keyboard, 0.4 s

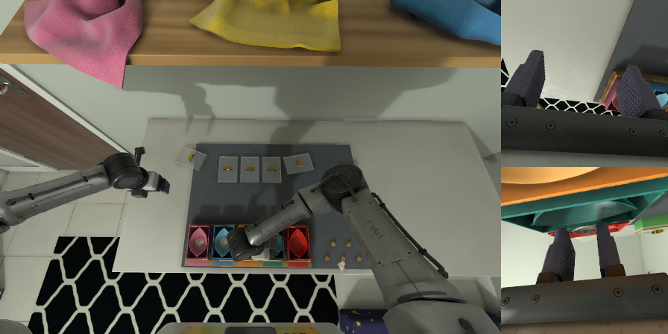R 90 739 0, 68 73 1, -2 0 100, 27. L -335 654 177, 0 100 0, 100 0 -1, 81. Base. Head 0 69. Camera 821, 0 93 36, 100 0 0

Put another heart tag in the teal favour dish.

R> f9 k1 j4 x3
